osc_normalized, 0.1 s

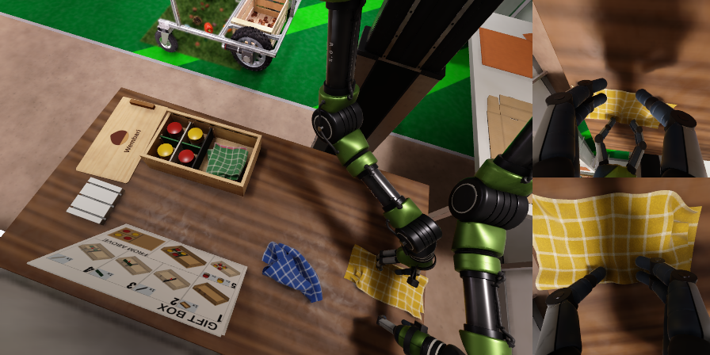R 411 218 30, 21 -5 -98, -2 -100 4, 40, tips 0 -29 145, 12 27 147, -12 28 146. L 563 231 68, -24 7 -97, -1 -100 -7, 40, tips 0 29 145, 12 -28 147, -12 -28 147. Base. Camera 618 -184 813, -41 -8 -91, -35 94 7

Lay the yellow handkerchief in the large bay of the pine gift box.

[-0.001, 0.006, 0.002, 0.019, 0.045, -0.007, 0.37, 0.000, 0.000, 0.000, 0.000, 0.000, 0.000, 0.000, 0.000, 0.000, 0.000, 0.000, 0.000, 0.000, 0.000, 0.000, 0.38, 0.000, 0.000, 0.000, 0.000, 0.000, 0.000, 0.000, 0.000, 0.000, 0.000, 0.000, 0.000]
